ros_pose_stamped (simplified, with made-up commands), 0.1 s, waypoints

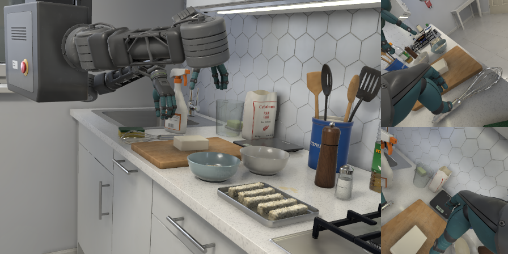R 431 -240 1145, 0 0 -100, 100 0 0, 96, tips 15 -12 123, 21 106 124, 4 106 125, -13 107 122. L 407 -21 1013, 0 -1 -100, 14 99 -1, 32, tips 15 -23 124, 21 -70 126, 4 -70 125, -13 -71 122. Base. Camera -430 -1239 1269, 62 76 -20, 78 -62 6
right_pose: {position: {x: 0.4307, y: -0.2397, z: 1.1455}, orientation: {x: 0.707, y: 0.707, z: 0.000, w: 0.000}}
right_gripper: {position: 0.0960}
right_thumb: {thumb_x: 0.0150, thumb_y: -0.0120, thumb_z: 0.1231}
right_index: {index_x: 0.0211, index_y: 0.1056, index_z: 0.1242}
right_middle: {middle_x: 0.0040, middle_y: 0.1063, middle_z: 0.1253}
right_ring: {ring_x: -0.0125, ring_y: 0.1067, ring_z: 0.1216}
left_pose: {position: {x: 0.4068, y: -0.0213, z: 1.0132}, orientation: {x: -0.068, y: -0.998, z: 0.006, w: 0.000}}
left_gripper: {position: 0.0323}
left_thumb: {thumb_x: 0.0151, thumb_y: -0.0232, thumb_z: 0.1241}
left_index: {index_x: 0.0211, index_y: -0.0705, index_z: 0.1255}
left_middle: {middle_x: 0.0041, middle_y: -0.0704, middle_z: 0.1252}
left_ring: {ring_x: -0.0125, ring_y: -0.0708, ring_z: 0.1216}
base: {forward: 0.0000, left: 0.0000, turn_left: 0.000}

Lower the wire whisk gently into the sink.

right_pose: {position: {x: 0.4308, y: -0.2392, z: 1.1456}, orientation: {x: 0.707, y: 0.707, z: 0.000, w: 0.000}}
left_pose: {position: {x: 0.4065, y: -0.0242, z: 1.0063}, orientation: {x: -0.079, y: -0.997, z: 0.006, w: 0.001}}
left_gripper: {position: 0.0329}
left_thumb: {thumb_x: 0.0149, thumb_y: -0.0227, thumb_z: 0.1240}
left_index: {index_x: 0.0211, index_y: -0.0705, index_z: 0.1248}
left_middle: {middle_x: 0.0039, middle_y: -0.0710, middle_z: 0.1254}
left_ring: {ring_x: -0.0125, ring_y: -0.0699, ring_z: 0.1218}
base: {forward: 0.0002, left: 0.0005, turn_left: 0.000}
